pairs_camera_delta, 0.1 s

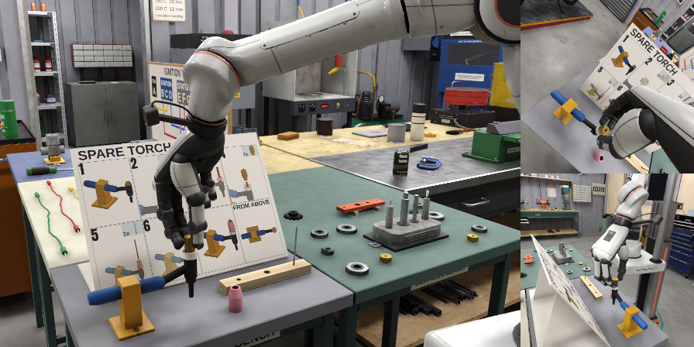R -123 110 833, 16 99 5, -61 6 79, 21, tips 21 46 177, 34 87 178, 9 88 178, -14 57 94, -30 56 84. Base. Camera 459, 1 -97 -25

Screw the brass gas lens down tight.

position x=-1 y=-1 z=-1 rotation rx=+0.1 ry=-18.1 rz=-3.8 grip=-1 thumb thumb_x=+0 thumb_y=+0 thumb_z=+0 index index_x=+0 index_y=+0 index_z=+0 little little_x=+0 little_y=+0 little_z=+0 | base forward=+0 left=+0 turn_left=+0.0
